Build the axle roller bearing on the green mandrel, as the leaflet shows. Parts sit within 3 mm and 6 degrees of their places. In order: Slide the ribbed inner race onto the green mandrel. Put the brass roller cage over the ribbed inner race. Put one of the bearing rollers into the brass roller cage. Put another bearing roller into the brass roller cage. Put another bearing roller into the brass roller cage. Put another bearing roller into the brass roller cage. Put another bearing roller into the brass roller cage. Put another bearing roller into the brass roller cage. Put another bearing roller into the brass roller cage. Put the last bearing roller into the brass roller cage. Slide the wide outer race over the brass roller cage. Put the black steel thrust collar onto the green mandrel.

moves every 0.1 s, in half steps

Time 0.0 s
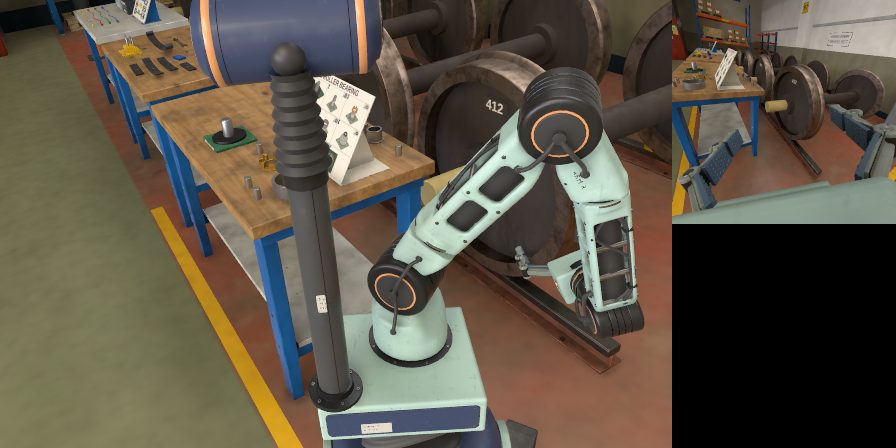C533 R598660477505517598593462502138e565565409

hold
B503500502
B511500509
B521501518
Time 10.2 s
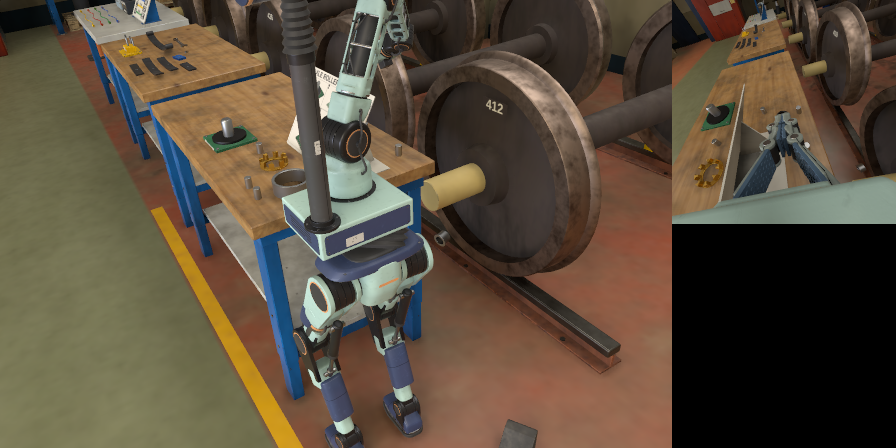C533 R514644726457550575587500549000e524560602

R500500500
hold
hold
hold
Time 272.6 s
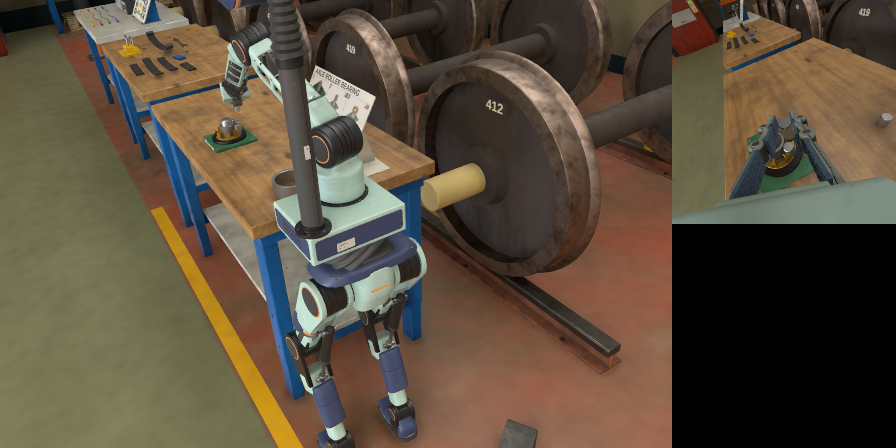C533 R391673749478550584597500525023e440590624

R453536456500502500500e454518473
R466534469500502500500e472518487
R477536480
R486530489
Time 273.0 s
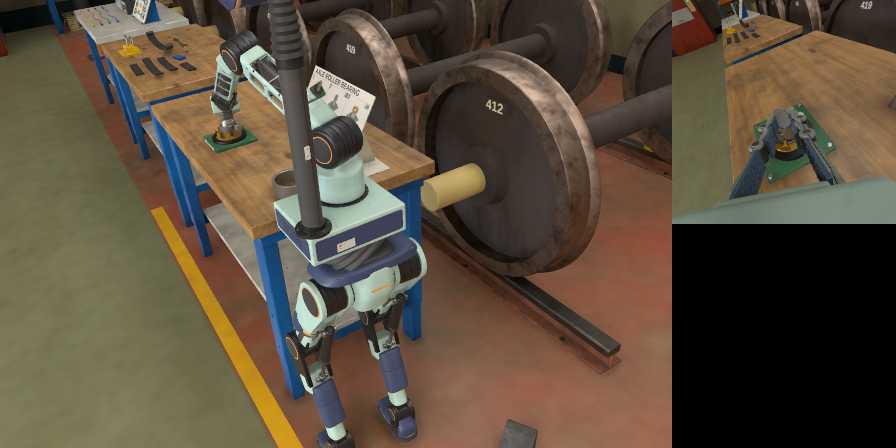C533 R385681743480550584597500524023e433594621

R497518497
R500508500498500501500
hold
hold
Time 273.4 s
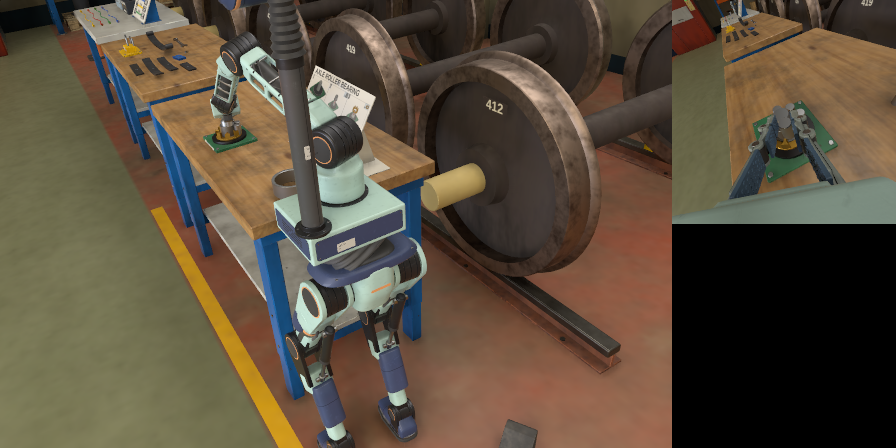C533 R385683743480550584597500524023e433596621

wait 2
R503502501
R503506503501500502500
R503508503503500503500
R501510502
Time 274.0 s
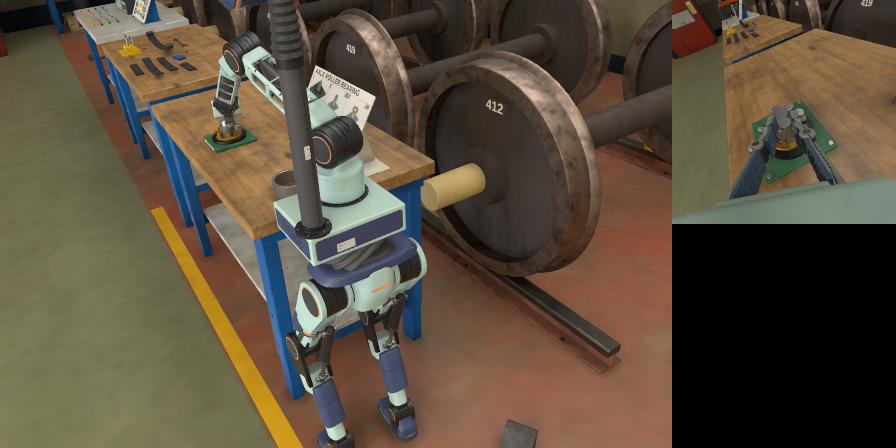C533 R385684743479549585597501524023e434596623

R500510500500500500500
R500510500
R500510500
R500510500
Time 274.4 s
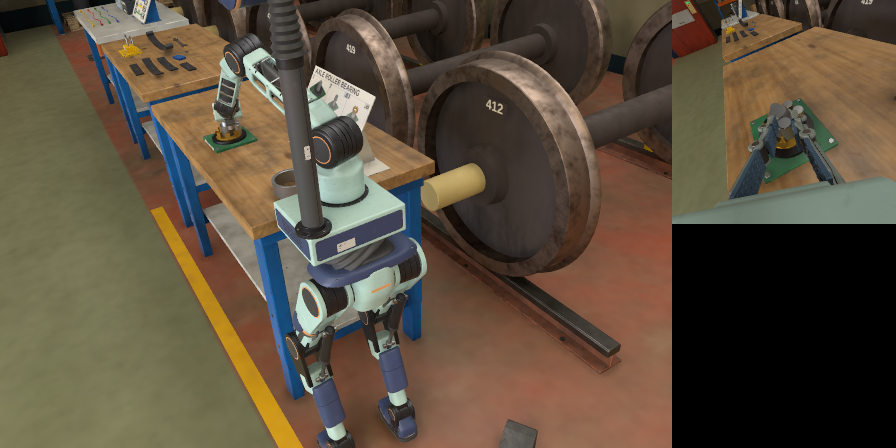C533 R385687744479549584597501523023e434597624

R500510500
R500510500
R500510500
R500510500
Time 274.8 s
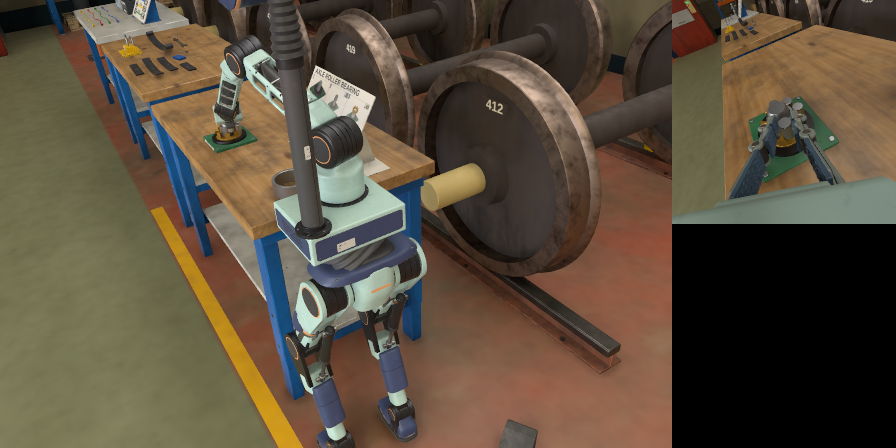C533 R385689744479549584597501523023e434599625

R500510500
R500510500
R500510500
R500510500
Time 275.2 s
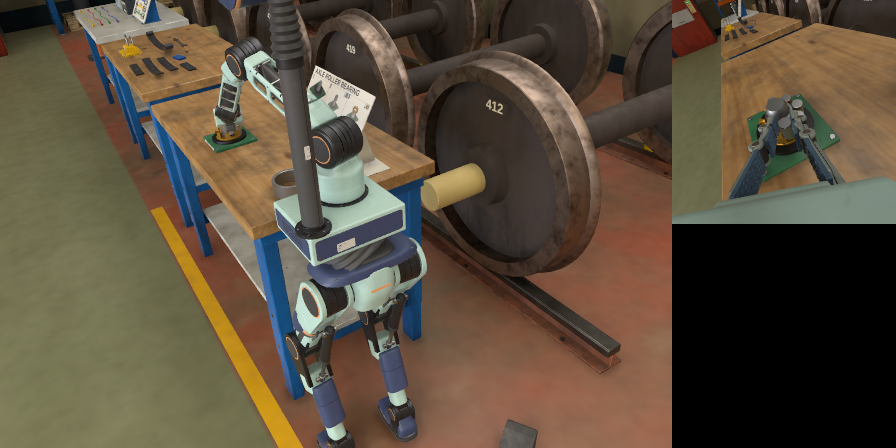C533 R385692744479549584597501524023e434600626

R502510499
R502512499
R500512500
R500510500
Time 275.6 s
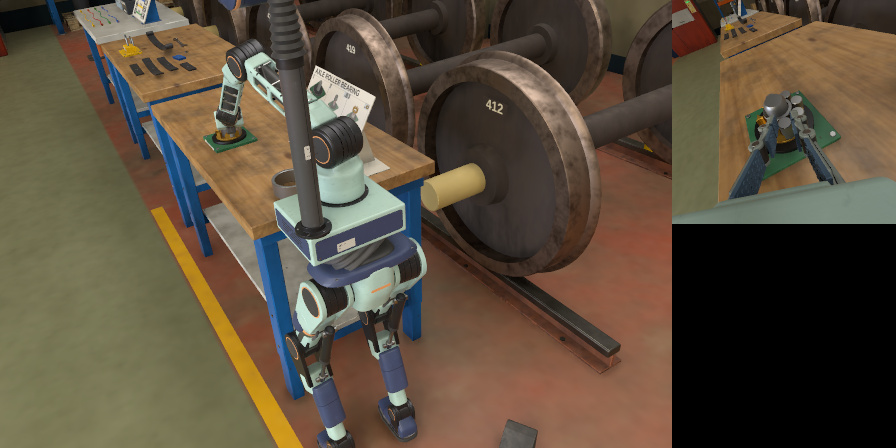C533 R385695744479549584597501524023e434602627

R502506499
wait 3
R500500500500500500510
R500500500500500500507
hold
hold
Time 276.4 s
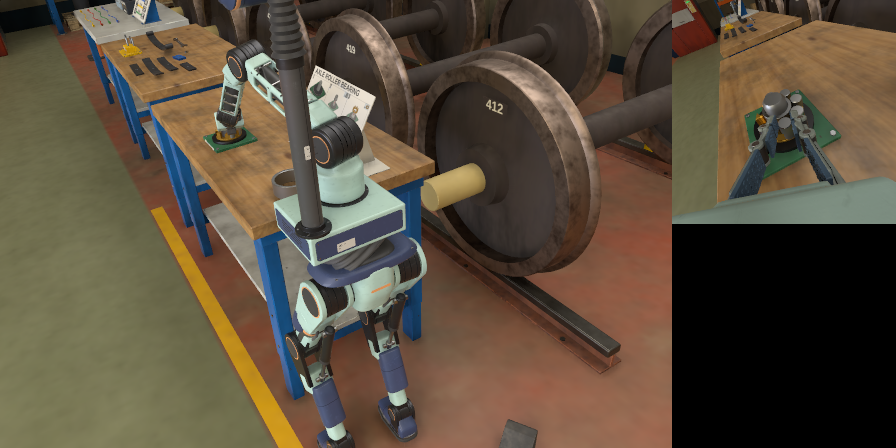C533 R385695744479549584597501524023e434602628

hold
hold
hold
hold
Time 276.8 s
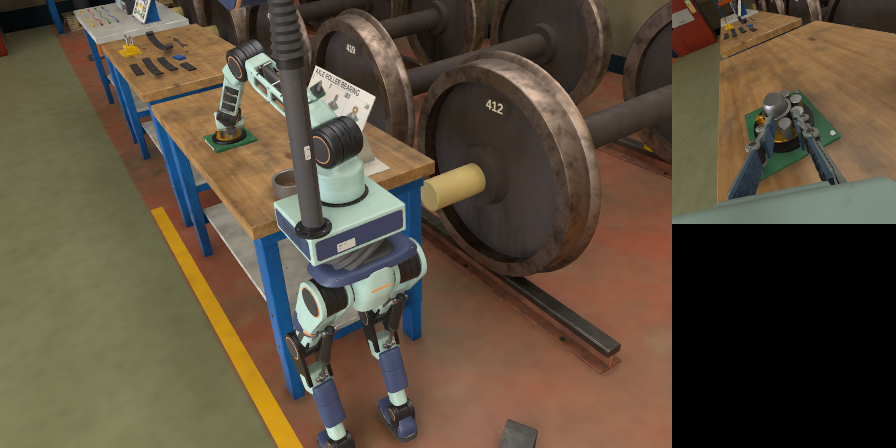C533 R385695744479549584597501524030e434602628

R501490497
R502472495
R504446489e498462472
R506422484e501444460
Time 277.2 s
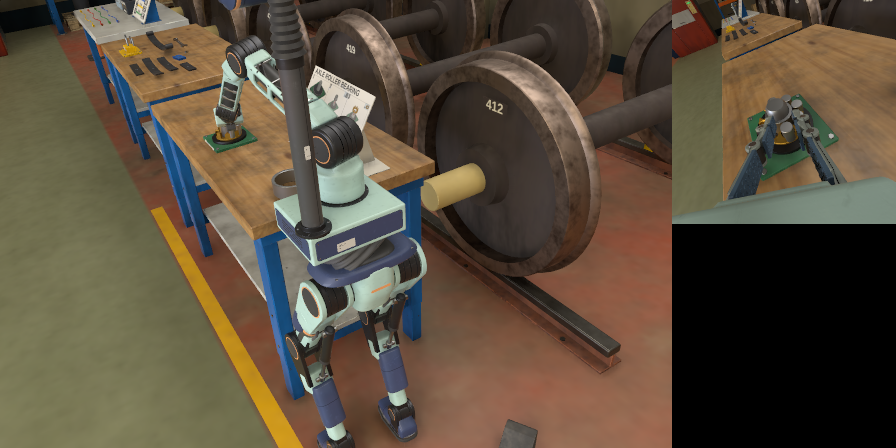C533 R386691743479549585597501524030e435598625

R511402482e512432455
R522396481e519430451
R534398482499498498516e529430454
R543402484499494498500e541432459
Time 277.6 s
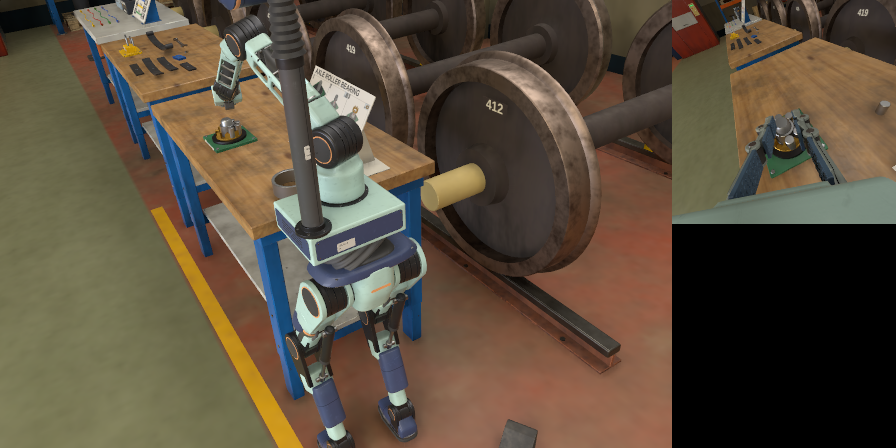C533 R390667738478549584597501525032e440582615

R559414490497494499500e556436470
R574424494497494499500e576438483
R588438499497492499500e598444497
R597454504497490499500e613454507
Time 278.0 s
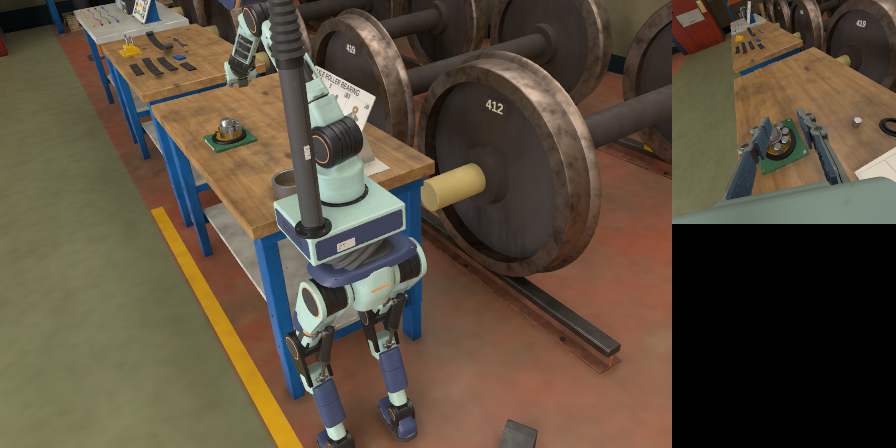C533 R406650737474551582595501530046e456568611

R597468506497490499500e613466512
R594474508497490499500e611476511
R587478508498488501500e608486510
R586480509500490500500e604494507
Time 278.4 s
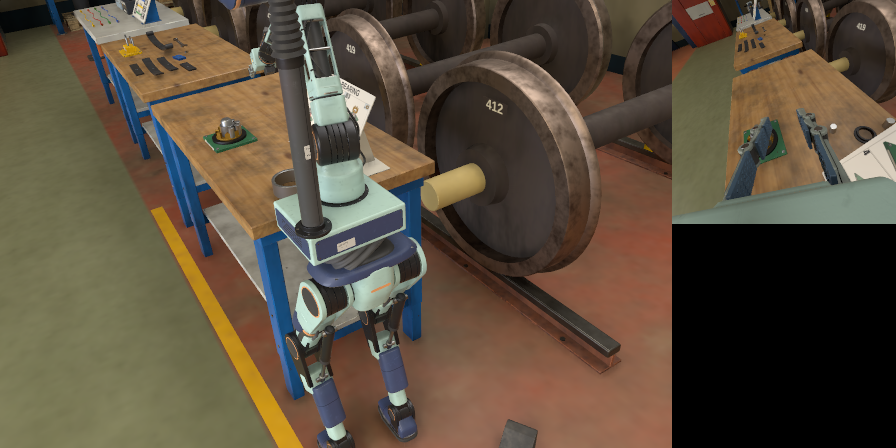C533 R426644739468552579593501537046e480563614

R587482506497490499500
R589480507497490499500
R595480509499490498500
R599480510497488499500
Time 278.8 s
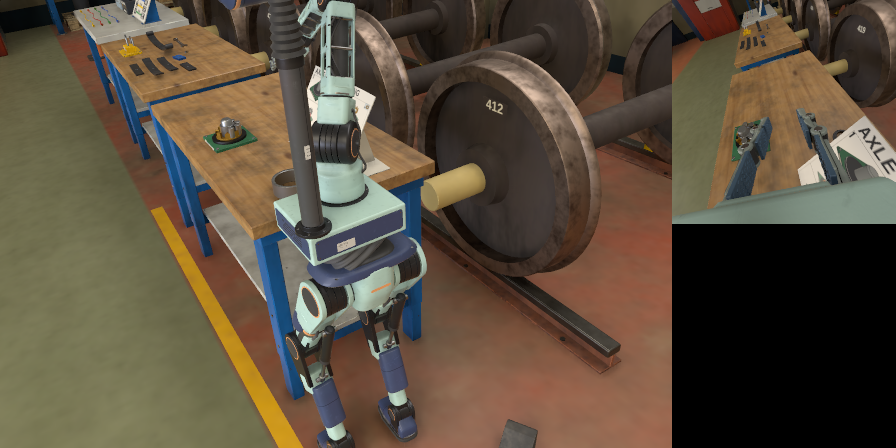C533 R446640740463553576590500544046e502563614

R606476511497488499500
R608474510498488501500
R607478508498488501500
R608480510497488499500e580534492
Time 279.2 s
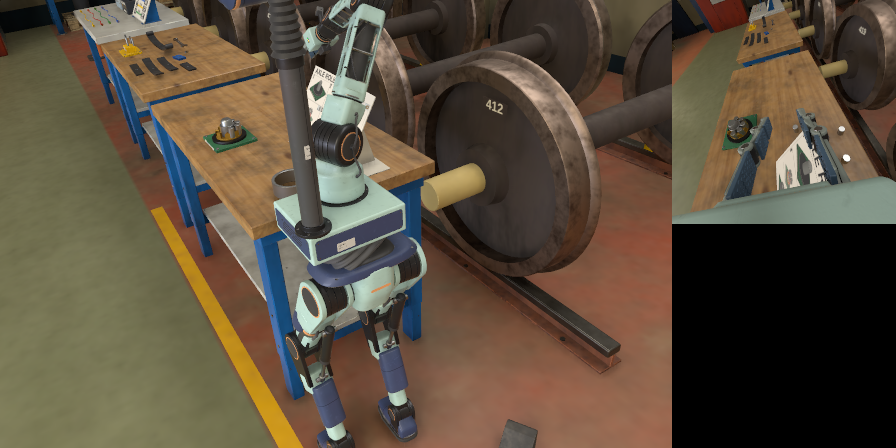C533 R466635742458555572586500550046e522568612

R606484511497488499500
R604500511500490500500
R598524512500490500500
R585552514497490499500
